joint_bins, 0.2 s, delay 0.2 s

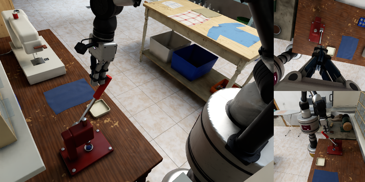R joints -37 34 92 10 48 -59, 437 356 362, 0 17 -99, 100 -1 0, 0. Torso joints 221. Camera -9 581 785, 53 -50 -69, -61 -78 10

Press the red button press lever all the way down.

121 134 109 125 140 138 85 128
